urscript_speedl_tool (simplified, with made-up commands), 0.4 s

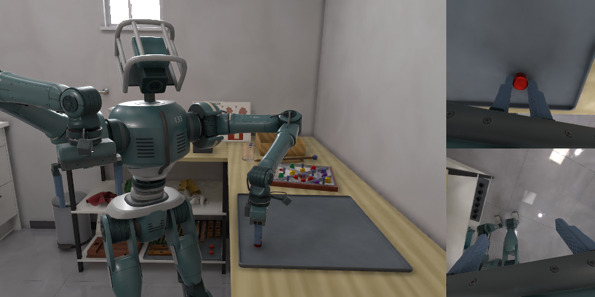R -290 291 662, 0 100 0, -82 0 -57, 110. L 118 548 922, 0 100 0, -20 0 -98, 26. Base. Camera 583, 0 26 96, 100 -1 0

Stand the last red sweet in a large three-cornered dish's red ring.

right: speedl(in_tool([0.000, 0.000, 0.000, 0.00, 0.00, 0.00]), a=5)
right: rq_move(0)
left: speedl(in_tool([0.000, 0.000, 0.006, 0.00, 0.00, 0.00]), a=5)
left: rq_move(202)
set_base([0.000, 0.000, 0.000])
